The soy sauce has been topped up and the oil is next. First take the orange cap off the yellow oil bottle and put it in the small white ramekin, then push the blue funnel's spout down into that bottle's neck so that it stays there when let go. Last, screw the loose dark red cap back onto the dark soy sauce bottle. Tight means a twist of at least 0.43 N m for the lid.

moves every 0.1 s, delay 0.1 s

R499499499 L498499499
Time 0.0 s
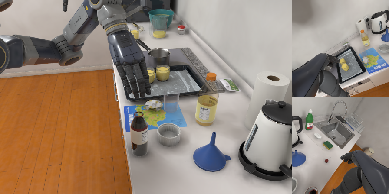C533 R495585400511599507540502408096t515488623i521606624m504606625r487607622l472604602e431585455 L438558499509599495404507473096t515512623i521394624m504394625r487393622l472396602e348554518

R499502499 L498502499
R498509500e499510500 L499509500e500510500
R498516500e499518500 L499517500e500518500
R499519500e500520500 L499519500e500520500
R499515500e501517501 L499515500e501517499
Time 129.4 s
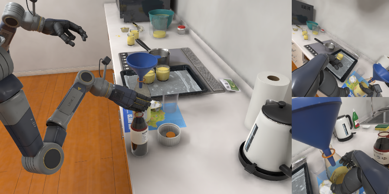C533 R496638461557556560573500432061t516511625i521587625m504588625r488587622l472586610e424639380 L434587485574557465458500409059t515490624i523416625m506416625r490459566l478461559e337615505

Ri500481499r500494500
hold
hold
hold
hold
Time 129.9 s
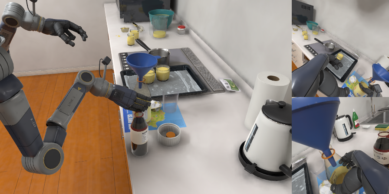C533 R496638460557556560573500432063t516509625i521586626m504588625r487587622l472586610e424639380 L434587485574557465458500409059t515490624i523416625m506416625r490459566l478461559e337615505

hold
hold
hold
R498493500
R498485500
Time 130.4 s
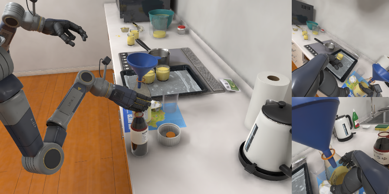C533 R496638461557556560573500432065t516507625i521587626m504588625r487587622l472586610e424639380 L434587485574557465458500409059t515490624i523416625m506416625r490459566l478461559e337615505

R499476500t501536493i499482498r501495500e517493503
R499471499e521491503
R501469497e522491505
R506472496501501500500m500490499r501495500e523490506
R517477493500503500500e523488504
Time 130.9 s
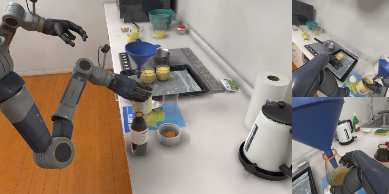C533 R498624460557556560572500431068t515505624i521588625m504590625r487589622l472586610e435635382 L434587485574557465458501409059t515490624i523416625m506416625r490459566l478461559e337615505

R527482490500505499500e521488503
R534490487500506499500e517489500
R537495486500506500500r501496500e515490499
R538497487500506500500e515489501
R537498490500507500500e516488504
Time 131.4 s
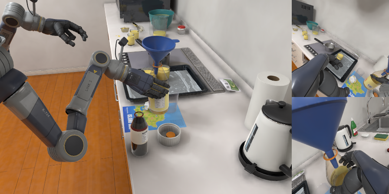C533 R517619453563556554565500424070t515505624i521589625m503590625r487589622l472586610e444628382 L435587485574557465458500409059t515490624i523416625m506416625r490459566l478461559e337615505

R537499494500507499500e518486508
R537501498500508499500e519485512
R537502502500509500500e520483517
R536503505500509500500e520481521
R534504508500510499500e519480526
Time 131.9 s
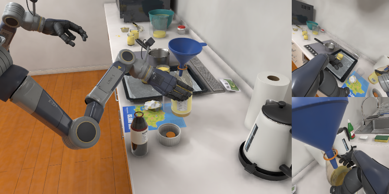C533 R540621453570556543552500415070t515505624i521589625m503591625r487589622l472586610e454620390 L435587485574557465458500409059t515490624i523416625m506416625r490459566l478461559e337615505

R534506511500510499500e518478530
R534506512500510500500e516475534
R533506511500509500500e514472538
R529510510500508499500
R522515508500507499500
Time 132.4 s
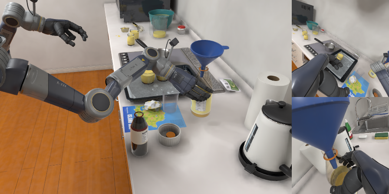C533 R560626458577556530536500407070t515505624i521589625m503591625r487589622l472586610e462606408 L435587485574557465458500409059t515490624i523416625m506416625r490459566l478461559e337615505

R511519504500504500500
R502521501
R498518499
R497512499
R497508499
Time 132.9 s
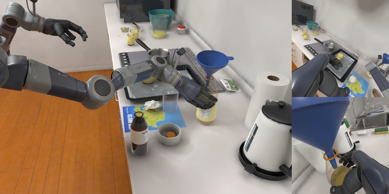C533 R563636460578556527533500405070t515505624i521589625m503591625r487589622l472586610e461604415 L435587485574557465458500409059t515490624i523416625m506416625r490459566l478461559e337615505

R497505499
hold
R498502499
hold
hold
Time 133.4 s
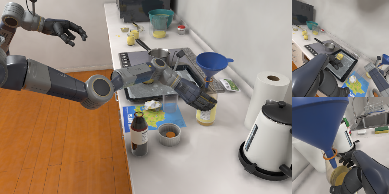C533 R563638460578556527533500406070t516505624i522589625m504591625r488589622l472586610e461604416 L434587485574557465458501409059t515490624i523416625m506416625r490459566l478461559e337615505

hold
hold
R498498499500500500500
hold
hold
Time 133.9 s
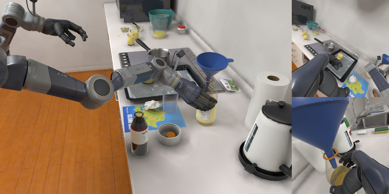C533 R563638460578556527533500406070t516505624i522589625m503591625r488589622l472586610e461604416 L435587485574557465458500409059t515490624i523416625m506416625r490459566l478461559e337615505

hold
hold
R498498499
hold
Rt499538494i498479499m502488499
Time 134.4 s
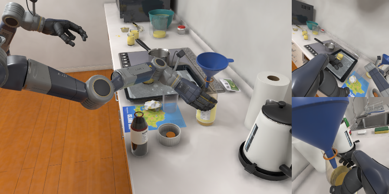C533 R563638459578556527533500406070t516505624i522589625m503591625r488589622l472586610e461604416 L434587485574557465458501409059t515490624i523416625m506416625r490459566l478461559e337615505

hold
R498499500t499523498i499487500m501493499r500497500
R498501500t500504500i500498500m500499500r500499500
R497502499t500499500i500501500m499501500r500501500l500501500
R497502499t500498500i500502500m499502500r500503500l500503500
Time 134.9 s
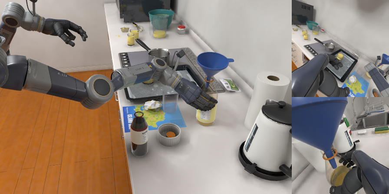C533 R563638460578556527533500406073t516503624i522591625m504592625r488590622l472586610e461604416 L434587485574557465458501409059t515490624i523416625m506416625r490459566l478461559e337615505

Rt500497500i500503500m499504500r500504500l501501500
Rt500494500i500506500m500506500r500506500l500507498
Rt499486498i499512499m501513500r500513500l500512495
Rt499487498r500512500l500512495
Rt499492499i500508499l500509496
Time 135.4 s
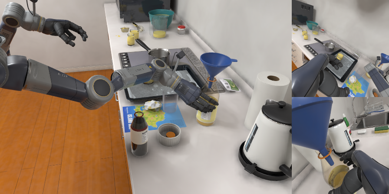C533 R563639460578556527533500406096t515490623i521603624m504604625r487604622l473598606e460605416 L434587485574557465458500409059t515490624i523416625m506416625r490459566l478461559e337615505

Ri500503500r500503499l499506497
Rl499504498
hold
Rt500501500
hold
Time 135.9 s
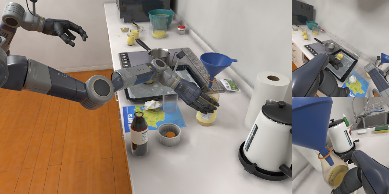C533 R563639460578556527533500406096t515487623i521606624m504606625r487607621l472604602e460605416 L434587485574557465458500409059t515490624i523416625m506416625r490459566l478461559e337615505

hold
hold
hold
hold
hold
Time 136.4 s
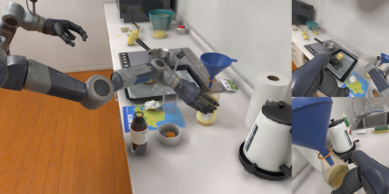C533 R563639460578556527533500406096t515488623i521606624m504606625r487607621l472604602e460605416 L434587485574557465458500409059t515490624i523416625m506416625r490459566l478461559e337615505

hold
hold
R498498500
R496496499
R492492497
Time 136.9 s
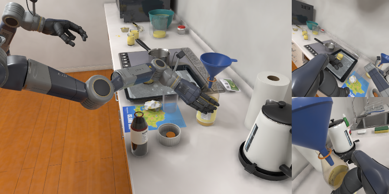C533 R563638460578556527533500406096t515488623i521606624m504606625r487607621l472604602e460605415 L434587485574557465458500409059t515490624i523416625m506416625r490459566l478461559e337615505

R486488495
R481484493
R477480491
R473478491
R473478491500501500500
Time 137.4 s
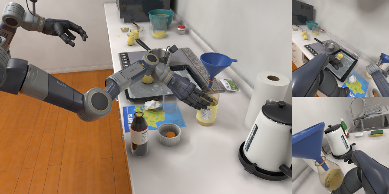C533 R552629456578556527533500406096t515488623i521606624m504606625r487607621l472604602e459612405 L434587485574557465458501409059t515490624i523416625m506416625r490459566l478461559e337615505

R477482492
R483487494
R491493497
hold
hold
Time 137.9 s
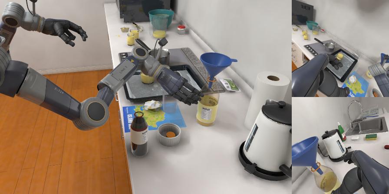C533 R545624453578556527532500405096t515488623i521606624m504606625r487607621l472604602e458615401 L434587485574557465458500409059t515490624i523416625m506416625r490459566l478461559e337615505

hold
R498499500
hold
hold
R498498501
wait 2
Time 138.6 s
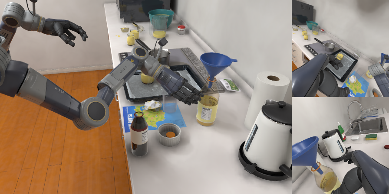C533 R545624454578556527532500405096t515488623i521606624m504606625r487607621l472604602e458615402 L434587485574557465458500409059t515490624i523416625m506416625r490459566l478461559e337615505

R498499499
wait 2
Rr500499501
Ri501500500m501500500r500478501l501492504
Ri502500500r501446486l503465506
Ri502500500m502500500r502440460l507440486
Rr503461447l507446457
Ri501500500r502487461l504474453
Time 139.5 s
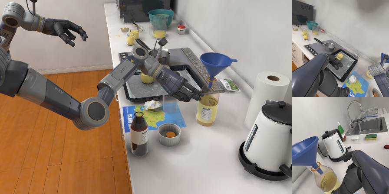C533 R545624454578556527532500405096t515488623i523606624m506606625r489545594l476552600e457615402 L434587485574557465458500409059t515490624i523416625m506416625r490459566l478461559e337615505

Rl501496474
Rl500501492
Rr500500498l500501497
Rl500500498
Rl500500499
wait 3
Lt500501500i500498500
Lt500506501i500492502m500496501r500500504l501501502
Lt500514500i498487501m499488501r499499527l501502516
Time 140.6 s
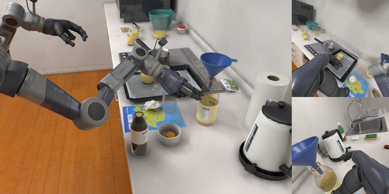C533 R545624454578556527532500405096t515488623i524606624m506606625r490540566l479539560e457615402 L434587485574557465458500409061t515491624i523415625m506416625r490459566l479461559e337615505

Lt500518499i498483499m498482500r497471551l499488540
Lt501515498i498487497m498483499r495439548l494456545
Lr499438526l493437525
Lr500463505l495453505
Lr501486498l498475494
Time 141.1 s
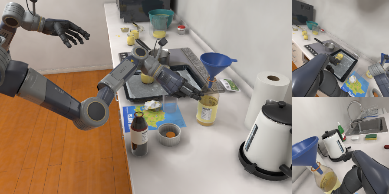C533 R545624454578556527532500405096t515488623i524606624m506606625r490540566l479539560e457615402 L434587485574557465458500409096t515511623i521398625m504395625r487401623l473411608e337615505

Ll499491495
hold
hold
R496492489497494501500t500512502i500491501m500494500e501502484
R494485477493488502500t500518501i500484501m500487500
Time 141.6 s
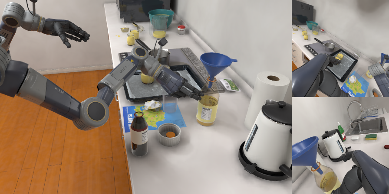C533 R545624453578557527533499406096t515488623i524605624m506606625r490540566l479539560e458615399 L434587485574557465458500409096t516512623i521399626m504394625r487393621l472399604e337615505

R492480465490482502500t500516501m500488500
R491476458487478502500t500512500i500488500m500488500
R491478456485477502500t500513500i500488500m500488500e487505448
R492483458485477502500t500507500i500488500m500488500e485501450
R493490460484477501500t500505500i500495500m500488500e481500453
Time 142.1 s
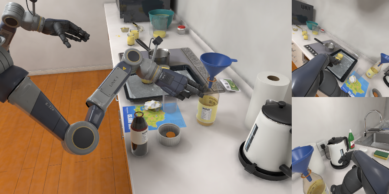C533 R541614435565566538562484423061t515510624i524584625m506588625r490540566l479539560e453620377 L434587485574557465457501410096t516512623i521399626m504394625r487393621l472399604e337615505

R495497461484477500500t500503500i500496500m500495500e478499456
R496503462484478499500m500496500e477497458
R497506462483478499500
R498507462483478499500t501512498i499493499m500493498r500500498l500501498e477492466
R498509462484478498500t500505500i500497500m500497500r499500500l500500499e477497477
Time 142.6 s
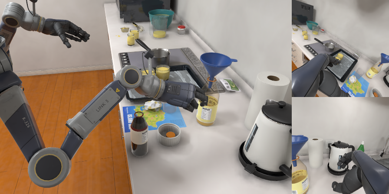C533 R538614414547579540587466465045t515516624i524577625m506577625r490540566l479539560e441618352 L434587485574557465458500409096t516512623i521399626m504394625r487393621l472399604e337615505

R498509463483477498500t500498500i500501500m500501500r500500501e481501485
R497509463483477499500e487500489
R497510463483478499500e491500493
R496513463483478499500i500501500e495502499
R493518463484477501500e499502502
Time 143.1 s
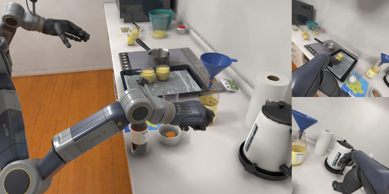C533 R537621390533590528590461520043t515517624i524576625m506576625r490540566l478539559e431618344 L434587485574557465458500409096t516512623i521399626m504394625r487393621l472399604e337615505

R490524463484477503500e502502504
R486532464484480505500e505505509
R482540467485483508500e506509514
R480545471487486511500e507511518
R479545476489489512500e507511519
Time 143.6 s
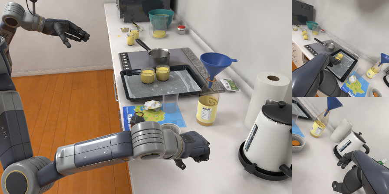C533 R530639370515598511577481561044t515517624i524576625m506576625r490540566l478539559e433622350 L434587485574557465458501409096t516512623i521399626m504394625r487393621l472399604e337615505

R481538481492492510500e506508517
R486527485494494508500e505505513
R492514492496497504500e504502507
hold
R499498500499500500500
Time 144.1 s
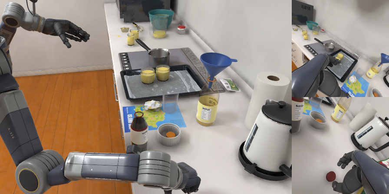C533 R523655362500600501571499571044t515517624i524576625m506576625r490540566l478539559e434625355 L434587485574557465458500409096t516512623i521399626m504394625r487393621l472398604e337615505

hold
hold
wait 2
R500499499
hold
R499499500
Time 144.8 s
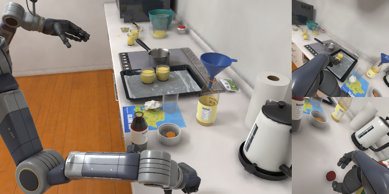C533 R523655362500600500571500571044t515517624i524576625m506576625r490540566l478539559e435624355 L434587485574557465458500409096t516512623i521399626m504394625r487393621l472398604e337615505

hold
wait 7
R498503500t500501500 Ll500498499
R498507500t501510499i500496500m500496500r500500499e501504506
R498511500t500502500i500499500m500499500r499500500e501506510
R498514501t501511498i500494499m500495499r500500499e500505508
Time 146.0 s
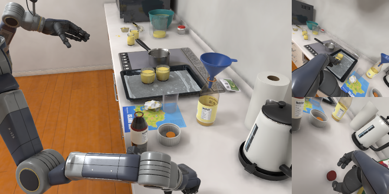C533 R523657362500600500571500571037t516522624i524574625m506574625r490540566l478539559e435626357 L434587485574557465458501409096t516512623i521398625m504394625r487393621l472396602e337615505

R498515500t499496500i500501500m500501500r500500501
R497514500t499496501m500501501r500500501
R498511500r500500501
R498508500
Rr500500499
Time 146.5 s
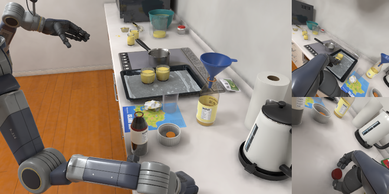C533 R522665362500600500571500571040t515519624i524574625m506575625r490540567l478539559e433628359 L434587485574557465458501409096t516512623i521398625m504394625r487393621l472396602e337615505

R499500500
hold
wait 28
Rt500503500i500498500m500497500
Rt500512500i500490500m500489500
Ri500489500m500489500
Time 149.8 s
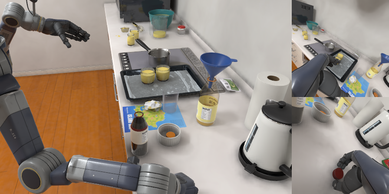C533 R522666362500600500571500571033t515523625i524571625m506571626r490540566l478539559e433628359 L434587485574557465458500409096t516512623i521397625m504394625r487393621l472396602e337615505

Rt501508498i500497499m500496498
Rt502520494i499493498m500492496r500500498l501501498
Rt504532487i498487495m499486493r500500497
Rt504533486i498483495m499484493r500500497l501501497
Rt504532486i497482494m499482493r500500497
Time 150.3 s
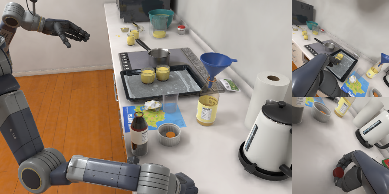C533 R522666362500600500571500571023t515530623i524568625m505567625r490540563l479540557e433628359 L434587485574557465458500409096t516512623i521397625m504394625r487393621l472396602e337615505

Ri497481494r500500497l500500498
Rt503531487r500500497l500500498
Rr500500497l500500498
hold
Rt503532486m501484493r500501497l500501498
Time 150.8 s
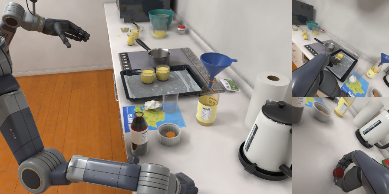C533 R522666362500600500571500571022t515529624i523568625m505566625r490540559l479540554e433628359 L434587485574557465458500409096t516512623i521397625m504394625r487393621l472396602e337615505

Lt499496501i500501500m500502500r500502500l500501501
R498493500 Lm500504500r500504500l500503502
R498485500i498482494r500501499l500501499
R498474500500499500500
R498465502501498500500e511494501
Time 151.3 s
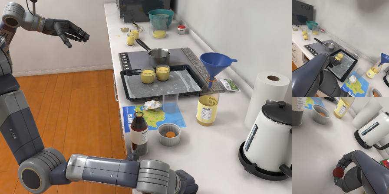C533 R522660362500600500570500571022t515529624i524567625m506567625r490541557l478542551e434627359 L434587485574557465458500409093t515508624i521402627m504398625r487397622l472399604e337615505

R496455507502493499500r499501499
R492447513502486499500
R490442515503483498500 L503505493499502500500
R489442517504482498500 L511512484499503499500
R489444520503480499500e520475489 L519520474499505497500
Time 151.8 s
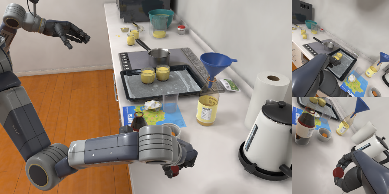C533 R518631369503600505551494586022t515529624i524567625m506567625r490542556l478542551e443619356 L437590482574556463455500411093t515508624i521402627m504398625r487397622l472399604e338617504

R488446523502479499500e521473490 L525526467498507497500
R483453531501478499500e519477498 L528529463497508497500
R478463541500475500500e515479497 L529530462497508496500
R475474548498474500500e511478492 L528531463497508496500
R473483552496474500500e509477490 L528530463498507496500
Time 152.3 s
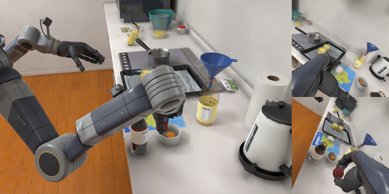C533 R510610386502600506513493599022t515529624i524567625m506567625r490542556l478542551e450609353 L452604464571551451444499417093t515508624i521402627m504398625r487397622l472399604e341622496

R473490552496474501500e511476493 L529529462498507496500
R474495550497476501500e513476497 L529530462497508496500
R478501542498482501500e510482500 L529531463497507496500
R484507530500489501500e505490500 L529532465498506497500
R488510520501493500500e501495498 L529534466499504498500
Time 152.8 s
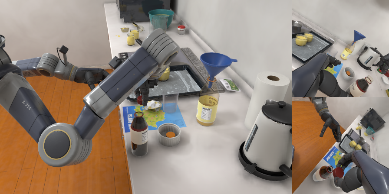C533 R497607412500600499471501596022t515529624i524567625m506567625r490542556l478542551e456596350 L470623440565543438431499427093t515508624i521402627m504398625r487397622l472399604e350625485

R492509513501495500500e500499500 L529535468
R495505507e501500502 L524531473
R497502503 L518524480
L511514489
hold
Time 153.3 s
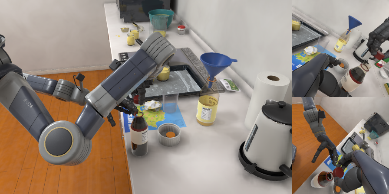C533 R495610416500600500466500594022t515529624i524567625m506567625r490542556l478542551e456596350 L482639427565543437430500428093t515508624i521402627m504398625r487397622l472399604e359624473

L499499501
hold
hold
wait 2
L500498500
hold
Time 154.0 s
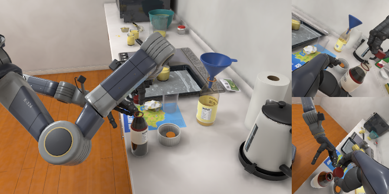C533 R495610416500600500467500594022t515529624i524567625m506567625r490542556l478542551e456596350 L483639427565543437431500428093t515508624i521402627m504398625r487397622l472399604e360624472

L499499500
hold
hold
L501501497t500494500i500499499m500505500r500505500l500504502
L505504494i500503499
L508506490t500494500m500505500r500505500
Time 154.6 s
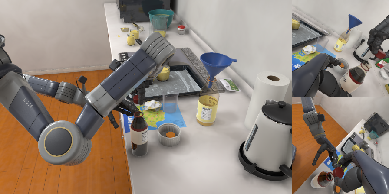C533 R495610416500600500467500594022t515529624i524567625m506567625r490542556l478542551e456596350 L484639427565543437431500428087t515504624i521404627m504401625r487400622l472401605e360624472

L511507488t500496501i500497499m500502500r500504500l501502501
L512506487t501482501i500502501m500506500
L511507488500500499500t500496500i500500499m500501500
L511507488t501486500i500509500m500504500
L511507488t500510499i500500498m500499500
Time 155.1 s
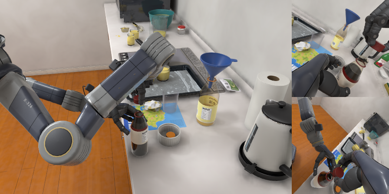C533 R495610416500600500467500594022t515529624i524567625m506567625r490542556l478542551e456596350 L492644420565542437430500428070t515491625i521407626m504406625r487405621l473404606e367620462

L509506489i500498499
Rt505532486i497482494r500501500 L506504492t500512499
L502501496t500504499
Lt500501500
hold
